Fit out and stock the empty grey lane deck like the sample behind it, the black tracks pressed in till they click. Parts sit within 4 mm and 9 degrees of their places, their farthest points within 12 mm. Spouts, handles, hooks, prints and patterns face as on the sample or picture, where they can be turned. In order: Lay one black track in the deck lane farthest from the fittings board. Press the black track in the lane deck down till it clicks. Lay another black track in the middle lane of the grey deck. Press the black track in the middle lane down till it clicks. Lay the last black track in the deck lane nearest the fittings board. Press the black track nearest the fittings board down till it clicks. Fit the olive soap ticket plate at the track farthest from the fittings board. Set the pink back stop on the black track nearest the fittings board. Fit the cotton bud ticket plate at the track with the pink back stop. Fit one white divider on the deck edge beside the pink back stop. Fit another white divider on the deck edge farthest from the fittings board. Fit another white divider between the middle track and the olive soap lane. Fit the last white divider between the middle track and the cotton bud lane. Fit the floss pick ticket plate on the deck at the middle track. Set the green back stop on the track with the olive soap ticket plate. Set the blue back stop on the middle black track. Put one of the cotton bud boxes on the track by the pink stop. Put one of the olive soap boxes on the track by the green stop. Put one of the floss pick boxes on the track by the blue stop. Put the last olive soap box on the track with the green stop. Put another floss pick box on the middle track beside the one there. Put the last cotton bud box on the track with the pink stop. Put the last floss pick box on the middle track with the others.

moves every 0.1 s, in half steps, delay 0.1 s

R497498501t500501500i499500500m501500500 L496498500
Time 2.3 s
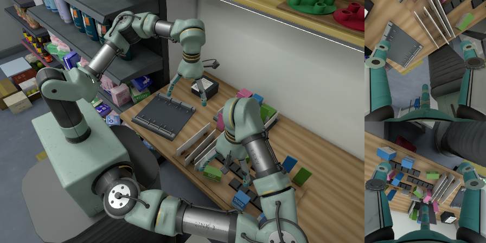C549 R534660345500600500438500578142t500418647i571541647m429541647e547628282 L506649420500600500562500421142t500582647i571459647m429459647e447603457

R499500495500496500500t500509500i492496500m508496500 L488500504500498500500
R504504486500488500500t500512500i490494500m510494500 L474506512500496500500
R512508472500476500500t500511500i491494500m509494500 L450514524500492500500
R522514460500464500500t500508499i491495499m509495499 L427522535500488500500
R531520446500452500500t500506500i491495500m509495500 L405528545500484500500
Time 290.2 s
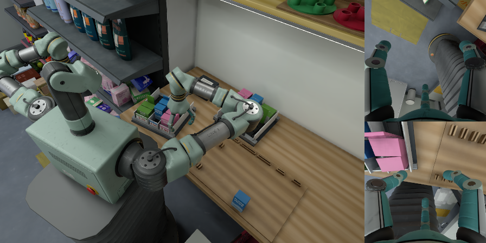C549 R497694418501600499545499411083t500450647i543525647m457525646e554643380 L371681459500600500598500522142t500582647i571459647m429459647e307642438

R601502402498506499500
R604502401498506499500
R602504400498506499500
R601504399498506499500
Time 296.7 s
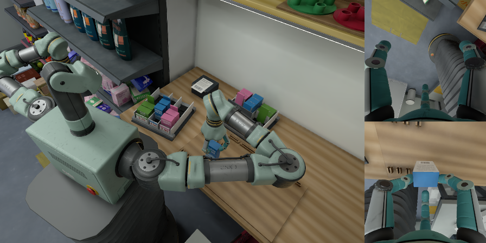C549 R526691386504600497537496407045t500466647i530519647m482511643e568640330 L371681459500600500598500522142t500582647i571459647m429459647e307642438

R393466596
R393466593502494501500
R391466592500494500500
R391464592500494500500
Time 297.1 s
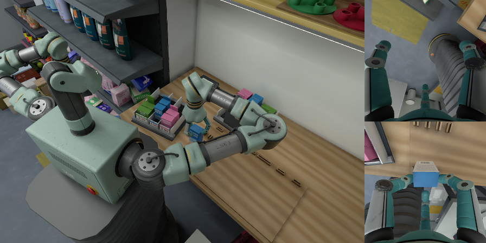C549 R509685403504600497541496409045t500466647i530519647m482511643e563637359 L371681459500600500598500522142t500582647i571459647m429459647e307642438

R391464592502494501500
R391466592502494501500
R392466591502492501500
R394466592
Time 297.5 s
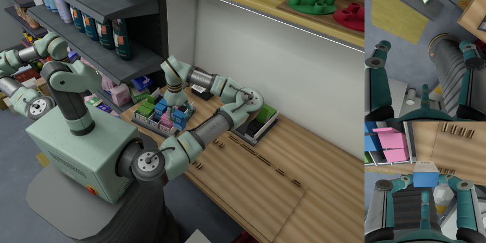C549 R490680419504600497544495410045t500466647i530519647m482511643e550632384 L371681459500600500598500522142t500582647i571459647m429459647e307642438

R394468592503494500500t500510497i492487496
R396486589503494500500
R400514584503494500500e400510581
R418548568502494501500
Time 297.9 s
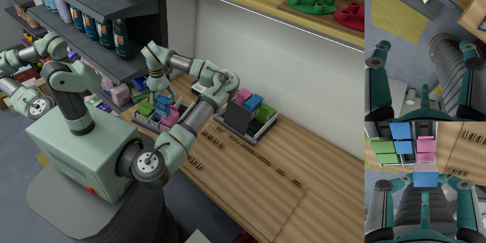C549 R473676435504600497547496412045t500466647i530519647m482511643e533627401 L371681459500600500598500522142t500582647i571459647m429459647e307642438

R445574546
R473578522
R489566507
R497544498
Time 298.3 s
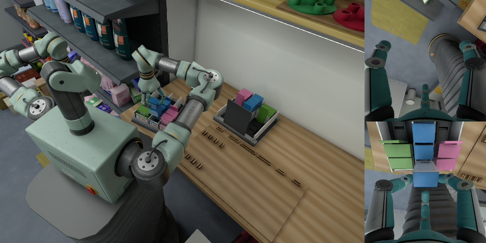C549 R463687443504600497549496413045t500466647i530519647m482511643e523634410 L371681459500600500598500522142t500582647i571459647m429459647e307642439

hold
hold
hold
hold
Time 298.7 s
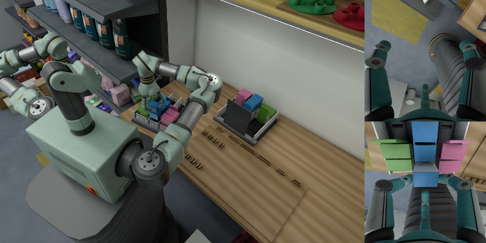C549 R463691443504600498549496413045t500466647i530519647m482511643e523638411 L371681459500600500598500522142t500582647i571459647m429459647e307642438

hold
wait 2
R504496495
hold
R504496495
